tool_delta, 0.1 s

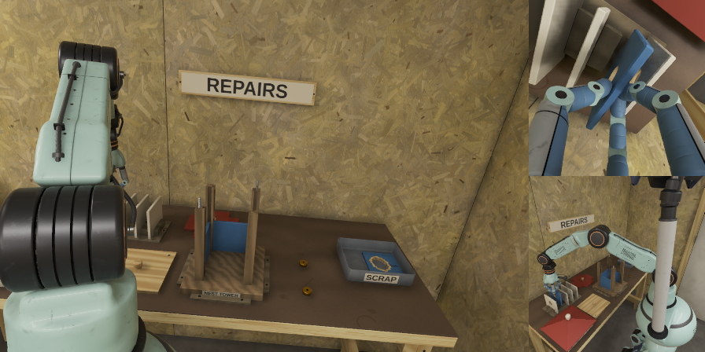R -464 468 924, 0 100 0, -100 0 2, 4, tips 0 -14 146, 5 6 145, -7 6 144. Base. Camera 610, 3 37 93, 100 -9 0

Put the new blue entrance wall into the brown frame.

R500500457500500500496t500517491i487487489m511491492
